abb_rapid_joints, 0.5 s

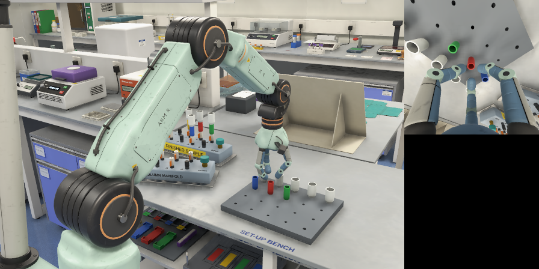R joints 5 34 84 1 53 -110, 555 -46 89, 1 1 -100, -26 97 0, 26, tips 0 -21 147, 18 11 147, -18 10 146. Torso joints 270. Base. Camera -403 -520 635, 74 56 -37, 59 -81 -4
MoveAbsJ [4.8,34.4,83.7,1.2,53.4,-110.5], vmax, fine, tool0;
g_MoveTo 25.8;
Set_thumb [0.0,-20.7,146.8];
Set_index [18.1,10.8,146.7];
Set_middle [-18.4,10.2,146.0];
Set_torso [269.6];
Set_base [0.0,0.0,0.0];

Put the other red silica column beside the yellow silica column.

MoveAbsJ [4.9,34.5,83.8,1.3,53.1,-110.7], vmax, fine, tool0;
g_MoveTo 26.2;
Set_index [17.7,10.4,145.8];
Set_middle [-19.0,10.9,146.0];
